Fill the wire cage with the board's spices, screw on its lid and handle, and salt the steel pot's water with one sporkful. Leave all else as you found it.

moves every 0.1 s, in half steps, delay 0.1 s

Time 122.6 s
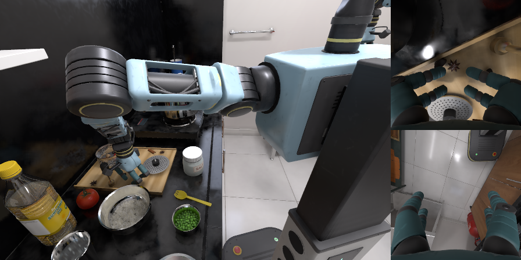C533 R660550449500600500402500478112t519434631i519566631m481566631r481434631e691501379 L433630371500600500416500554029t519523609i519477609m481478609r481522609e459522322

hold
hold
hold
L502508499500492500500t500502500i500498500m500498500r500502500
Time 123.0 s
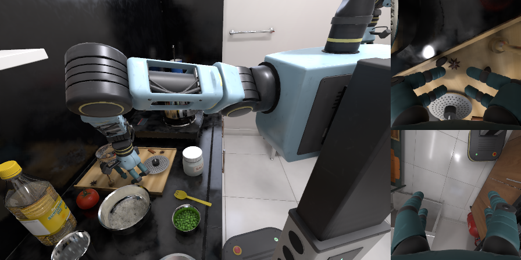C533 R660550449500600500402500478112t519434631i519566631m481566631r481434631e691501379 L433629371500600500416500554030t519523609i519477609m481477609r481523609e459522321

L504518499500486500500
L504526499500488500500
L504526499
L503518498
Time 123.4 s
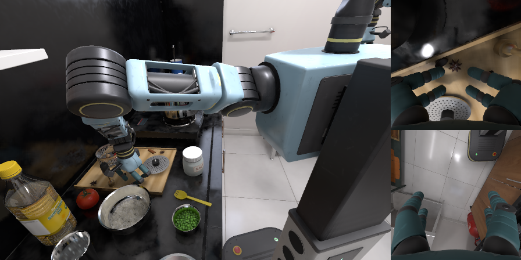C533 R660550449500600500402500478112t519434631i519566631m481566631r481434631e691501379 L433632371500600500412500548032t519525609i519476608m481476609r481525609e458523322

Li500498502
hold
L499502496i500498503
Lt500495500i500504502m500505500r500495500
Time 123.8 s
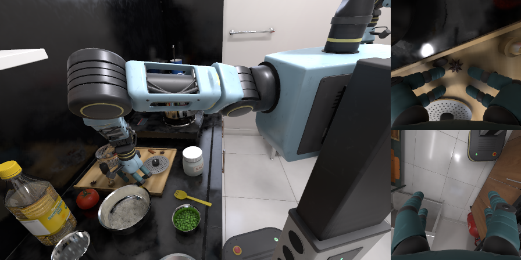C533 R660550449500600500402500478112t519434631i519566631m481566631r481434631e691501379 L433633371500600500412500548033t519525609i519476608m481475609r481525609e458524323

Li500505501
Lt500495500i500505500m500505500
Lt500495500i500506500m500505500r500495500
Lt500495500i500506500m500505500r500495500
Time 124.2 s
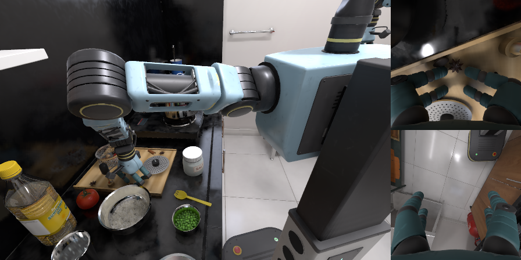C533 R660550449500600500402500478112t519434631i519566631m481566631r481434631e691501379 L433634371500600500412500548023t519520609i519481610m481480609r481520609e457524323

Lt500495500i500506500m500505500r500495500
Lt500495500i500506500m500505500r500495500
Lt500495500i500506500m500505500r500495500
Lt500500499i500500499m500505500r500495500
